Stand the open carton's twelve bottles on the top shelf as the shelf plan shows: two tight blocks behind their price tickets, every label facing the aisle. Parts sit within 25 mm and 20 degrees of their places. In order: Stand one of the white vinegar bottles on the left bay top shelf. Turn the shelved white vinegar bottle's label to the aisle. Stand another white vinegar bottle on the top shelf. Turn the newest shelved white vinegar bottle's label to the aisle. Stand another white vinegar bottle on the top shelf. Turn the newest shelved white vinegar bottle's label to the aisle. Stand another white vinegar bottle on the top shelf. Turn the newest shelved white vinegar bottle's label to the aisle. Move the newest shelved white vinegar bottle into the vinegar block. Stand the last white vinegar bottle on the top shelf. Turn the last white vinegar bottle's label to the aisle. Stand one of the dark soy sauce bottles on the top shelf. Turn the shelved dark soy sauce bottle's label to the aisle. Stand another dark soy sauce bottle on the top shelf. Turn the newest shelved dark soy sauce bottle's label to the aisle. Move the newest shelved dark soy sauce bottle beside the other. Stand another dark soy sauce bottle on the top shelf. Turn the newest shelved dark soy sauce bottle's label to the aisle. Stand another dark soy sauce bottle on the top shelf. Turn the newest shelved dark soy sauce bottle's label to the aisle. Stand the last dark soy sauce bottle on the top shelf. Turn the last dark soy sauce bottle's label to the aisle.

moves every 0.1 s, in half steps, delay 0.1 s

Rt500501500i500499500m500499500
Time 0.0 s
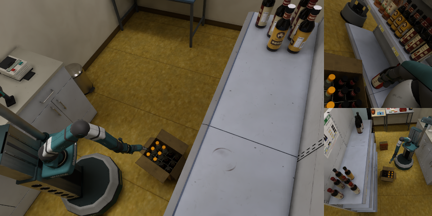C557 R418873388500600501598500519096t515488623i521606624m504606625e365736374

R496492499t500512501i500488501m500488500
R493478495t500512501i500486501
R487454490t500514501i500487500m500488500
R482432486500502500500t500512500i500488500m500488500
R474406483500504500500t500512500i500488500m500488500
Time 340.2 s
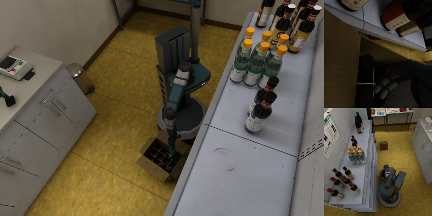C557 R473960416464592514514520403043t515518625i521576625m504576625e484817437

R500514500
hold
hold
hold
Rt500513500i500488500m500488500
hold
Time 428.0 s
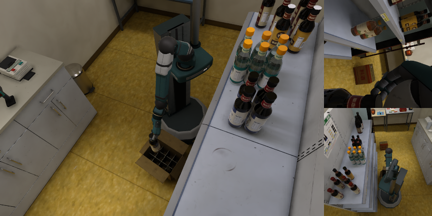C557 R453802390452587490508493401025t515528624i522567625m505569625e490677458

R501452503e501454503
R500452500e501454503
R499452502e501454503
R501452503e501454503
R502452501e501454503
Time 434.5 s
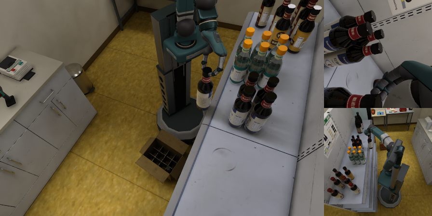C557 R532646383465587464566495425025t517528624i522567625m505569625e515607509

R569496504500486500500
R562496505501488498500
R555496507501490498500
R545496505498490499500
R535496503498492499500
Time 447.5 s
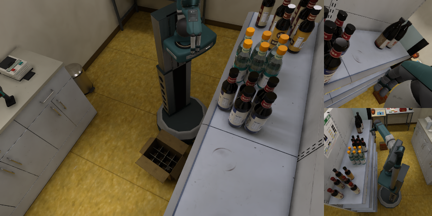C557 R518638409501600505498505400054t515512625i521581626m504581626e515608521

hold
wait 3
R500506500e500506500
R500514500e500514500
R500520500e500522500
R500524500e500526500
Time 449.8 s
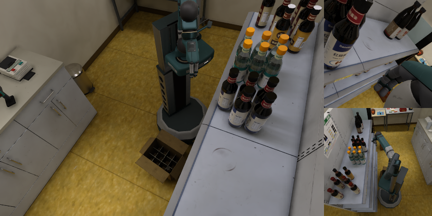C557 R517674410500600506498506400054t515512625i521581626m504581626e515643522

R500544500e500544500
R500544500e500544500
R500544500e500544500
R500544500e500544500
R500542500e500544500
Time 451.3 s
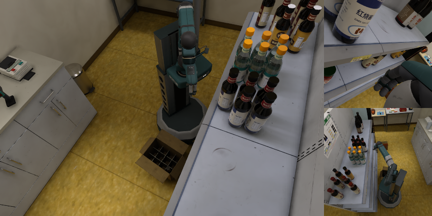C557 R517708410500600506498506400054t515512625i521581626m504581626e515676522

R500542500e500544500
R500542500e500544500
R500544500e500544500
R500544500e500544500
R500542500e500544500
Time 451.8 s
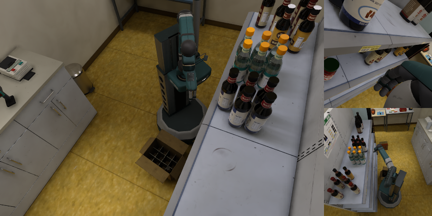C557 R517721410500600506498506400054t515512625i521581626m504581626e515690522

R500544500e500544500
R498544499e500544500
R498544499e500544500
R500540500e500544500
R500534500e501544498
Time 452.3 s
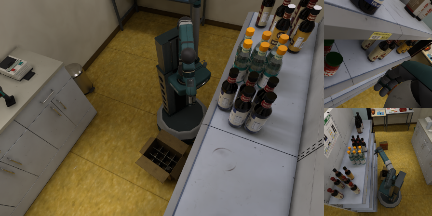C557 R517732409500600506498506400054t515512625i521581626m504581626e515702521

R500528500e501538498
R500522500e500526500
R500514500e500514500
hold
hold
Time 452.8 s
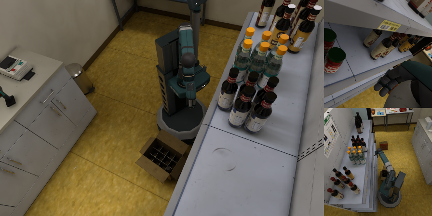C557 R517738410500600506498506400054t515512625i521581626m504581626e515708521

hold
hold
R500504500
R500514500e500514500
R500528500e500528500
R500534500e500536500
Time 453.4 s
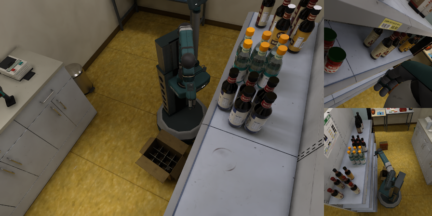C557 R517740409500600506498506400054t515512625i521581626m504581626e515710521

R500526500e500528500
R500514500e500514500
hold
hold
R495522496499500502500t500505500i500495500m500495500
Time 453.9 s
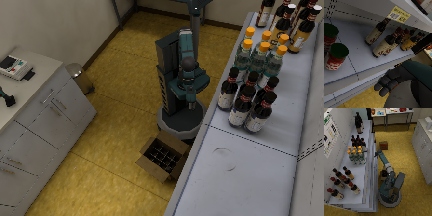C557 R517744409500600506498506400054t515512625i521581626m504581626e515714521

R489548489
R484586481499500504500t501500500i500499500m500499500
R477618476499498504500t501507499i500495499m500497499
R472640474500498506500t500500499i500499500m500499500
R469648470500498506500t500507499i500495499m500496499
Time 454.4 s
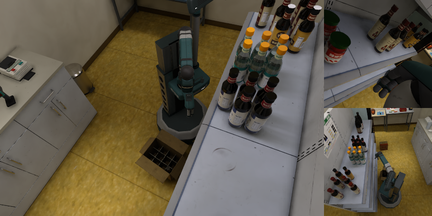C557 R514765405497600505499505400043t516518624i521576625m504576625e516714519

R467652470498500506500t500499500i500501500m499500500
R464652471498500506500i500501500m500501500
R464652473498500506500
R464654473498500506500
R463652474497498507500
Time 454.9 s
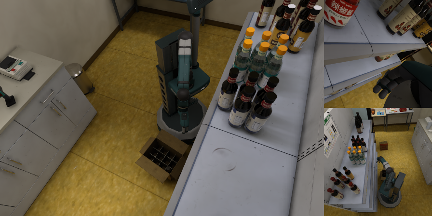C557 R505804398493600505499505400042t515518624i521576625m504576625e514714501

R461650474497498507500
R461652474500498506500
R460652476500500506500
R460650476498500506500
R459650477497500507500
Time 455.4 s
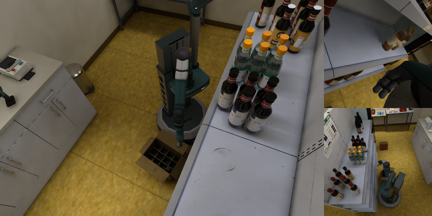C557 R495844391487599505500505400043t515518624i521576625m504576625e508723469

R458652477497500507500
R458652477500498506500
R457652479500500506500
R456650480498500506500
R454650480497500507500
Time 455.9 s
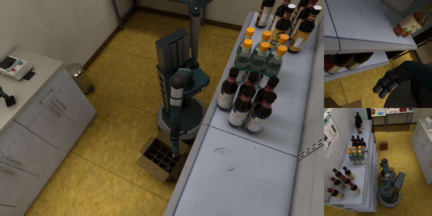C557 R484883385482598505500505400043t515518624i521576625m504576625e497750441

R454652480499498508500
R454652481500498506500
R455650482500500506500
R463644485498500506500
R470640490498500506500
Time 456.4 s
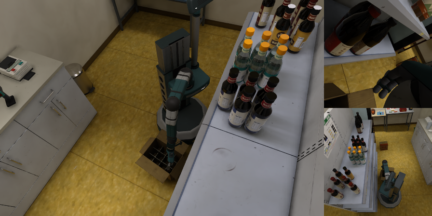C557 R472922381477597505500505400043t515518624i521576625m504576625e488787429

R481626494
R493612497
R498582499
R500556500
R501526498
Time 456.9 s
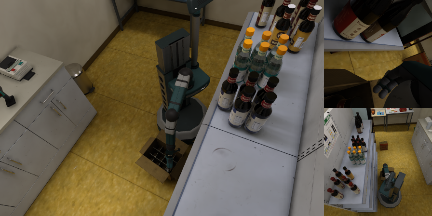C557 R469950380475597505500505400043t515518624i521576625m504576625e487813430

R501510498
hold
hold
R501504503490500503500
R500512506480500507500
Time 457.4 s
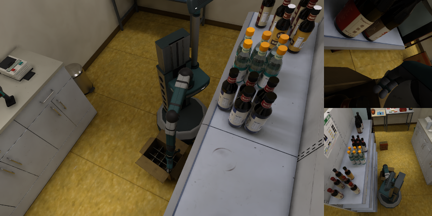C557 R469952379474597504500504400043t515518624i521576625m504576625e487815431

R499520508472500510500
R500524506467500513500
R500524504475500509500
R500524504485500505500
R499524502
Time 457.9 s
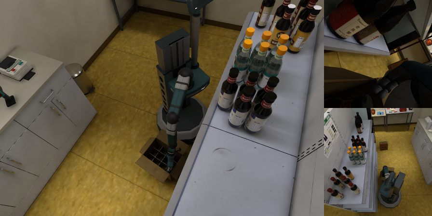C557 R469957380467593482501482402043t515518624i521576625m504576625e488827434

R500524500
R500520500
R500514500
R500510500
hold
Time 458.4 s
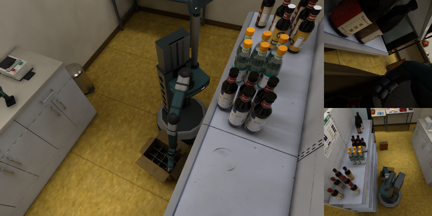C557 R469962380466592480501479402042t515518624i521576625m504575625e489832435

hold
hold
Rt500505500i500495500
R498502499t500511500i500489500
Rt500511500i500489500
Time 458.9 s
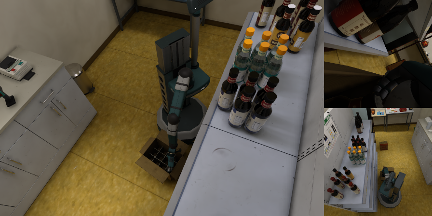C557 R469962380466592480501479402035t516523624i521572625m505575625e489832436

Rt500510500i500502500
Rt500502499i500497499m500499500
R498502499t501513496i500487496m500494499
Rt502523491i499477493m500490497
Ri499481494m500492498
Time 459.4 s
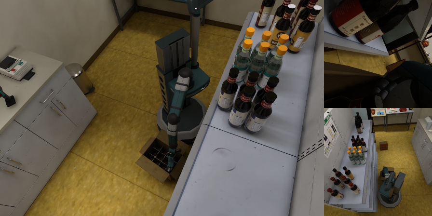C557 R469962380466592481501480402026t515529624i521568625m505572625e489832436

Rt502519494i499484495
R499500497i499484496
R498500495
Rt502520493m500493498
R497500497t502524492i499482494m500492498
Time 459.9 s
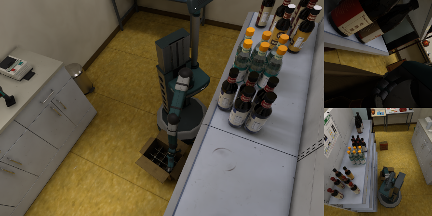C557 R468962380466592481501480402026t515528624i521567625m505571625e489832436

Rt503527490i499480493
R497498497t503529489i499479493m500491497
R499484497i499480493
R499468497
R498436495
R501406498
R501388498
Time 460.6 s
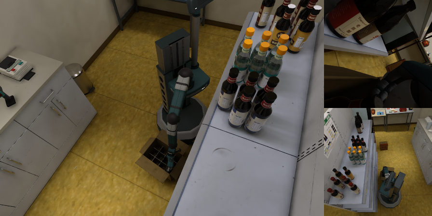C557 R468957380466592481501481402025t516528624i521566625m504570625e488826433

R500382500
R498382499
R498382499
R498382499
R498382499
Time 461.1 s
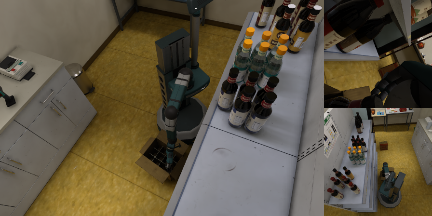C557 R469925380466592481501480402025t516528624i521566625m504570625e487791429

R498382499
R498382499
R498382499
R498380499
R498376499
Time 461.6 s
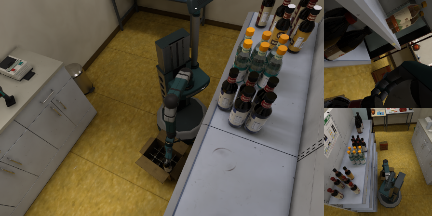C557 R469899379466592481501480402025t516528624i521566625m504570625e488769434

R498372499
R500368500
R500370500
R500392500
R500420500
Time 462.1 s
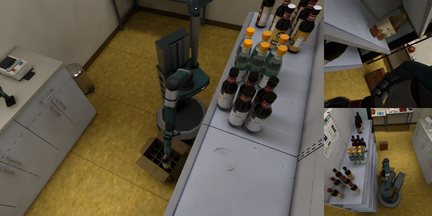C557 R469865379466592481501480402025t516528624i521566625m504570625e495738452

R498454499
hold
hold
hold
hold
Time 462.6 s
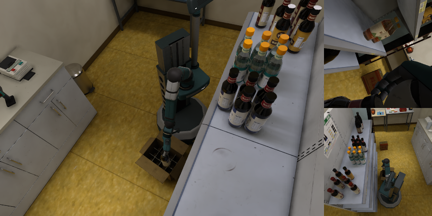C557 R468858379466592481501480402025t516528624i521566625m504570625e496735456

hold
R501490503
R501482503e501486503
R500474500e501478503
R500470500e500472500
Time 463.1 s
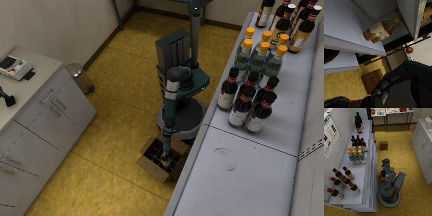C557 R468856379466592481501480402025t516528624i521566625m504570625e496733456

R501466503e501466503
R501456503e501460503
R499450502e502454505
R500446500e501450507
R500444500e503450508
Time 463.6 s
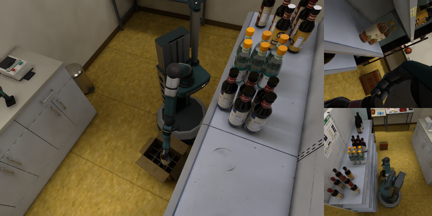C557 R468846379466592481501480402025t516528624i521566625m504570625e496723456

R502446501e503450508
R501450503e500454504
R499452502e501454503
R499452502e501454503
R500450500e501454503
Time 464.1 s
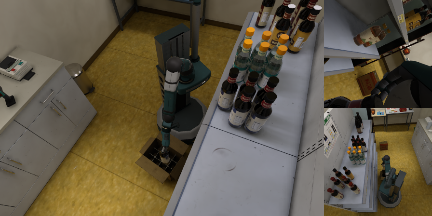C557 R468834379466592481501480402025t516528624i521566625m504570625e496711457

R502450501e501454503
R499450502e500452504
R499452502e501454503
R499450502e501454503
R502448501e502452505
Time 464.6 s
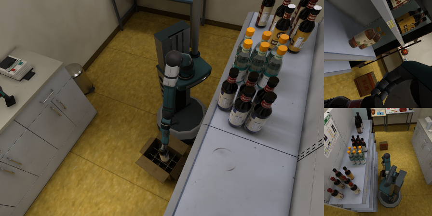C557 R468822379466592481501480402025t516528624i521566625m504570625e496699457

R501450503e502454505
R501456503e500458500
R500454500e500456500
R500448500e500452504
R501448503e502452505
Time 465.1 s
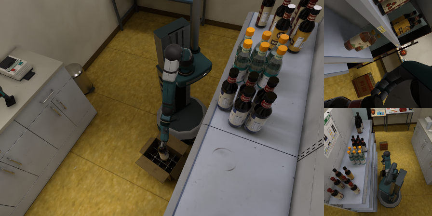C557 R468812379466592481501480402025t516528624i521566625m504570625e496690457

R501452503e501454503
R499454502e500456500
R500450500e501454503
R500450500e501454503
R501450503e502454505
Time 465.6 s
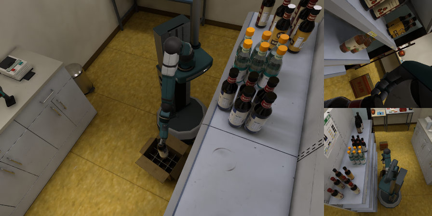C557 R468799379466592481501480402025t516528624i521566625m504570625e496676457

R501452503t501529488e500454504
R501454503e501456503
R499452502e501456503
R500452500e501456503
R500452500e501454503
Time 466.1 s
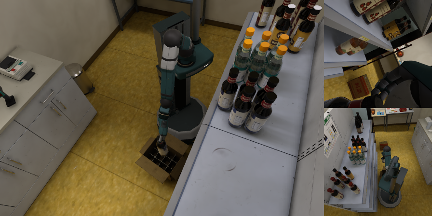C557 R468788379466592481501480402025t515528624i521566625m504571625e496665457

R501452503e501454503
R501450503e502452505
R499450502e500454504
R499454502e501456503
R499454502e501456503
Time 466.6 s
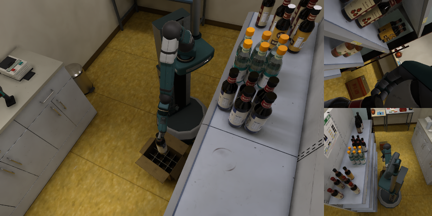C557 R468777379466592481501480402025t515528624i521566625m504571625e496654457

R501454503e501456503
R501452503e501454503
R501450503e501454503
R500450500e501454503
R500454500t503529489e500456500
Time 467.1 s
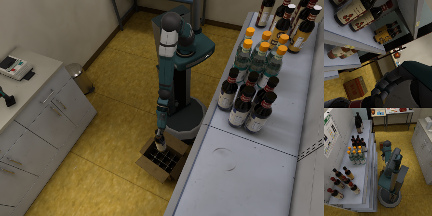C557 R468767379466592481501480402025t515528624i521566625m504571625e496645457

R499460502e499460497
R501466503e499464497
R501472503e500474500
R501480503e500486500
R499486502
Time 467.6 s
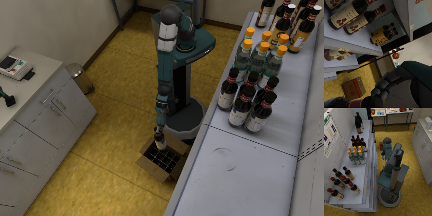C557 R468758379466592481501480402025t515528624i521566625m504571625e496635455

hold
hold
hold
hold
R501490503
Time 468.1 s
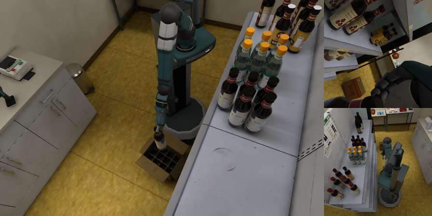C557 R468758379466592481501480402025t515528624i521566625m504571625e496635456

R501478503e501482503
R501462503e501464503
R500448500e500452504
R499440502e503448510
R499442502e503448510
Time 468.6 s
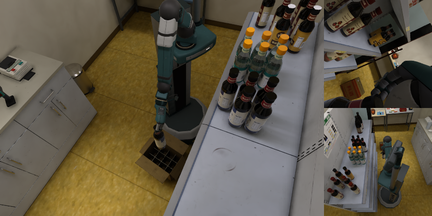C557 R468750379466592481501480402025t515528624i521566625m504571625e496627456

R501448503t504529489m501491497e502452505
R501452503e501456503
R500452500e501454503
R499458502e499458497
R501472503e498470495
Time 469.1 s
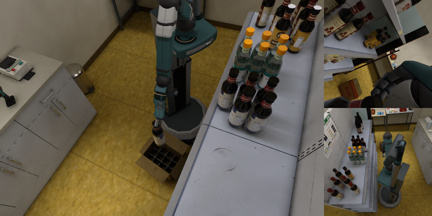C557 R468739379466592481501480402025t516528624i521566625m505570625e496617457

hold
hold
hold
hold
hold
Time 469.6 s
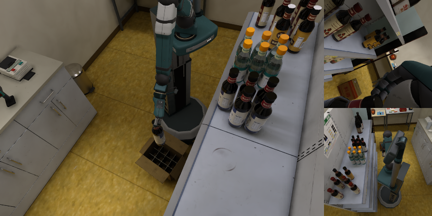C557 R468737379466592481501480402025t516528624i521566625m505570625e496614456

hold
R504484500
R507472499
R514456497499496502500
R519442495
